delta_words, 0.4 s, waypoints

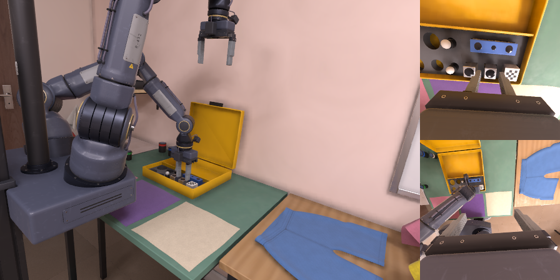R 12 -35 877, 0 100 0, 80 0 -60, 110. L -80 434 964, 0 100 0, 79 0 -61, 40. Base. Camera 502, 2 27 96, 100 -8 0

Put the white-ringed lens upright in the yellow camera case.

R right 0 tipaway 0 L left 15 up 26 away 62 tipaway 0 B501500500
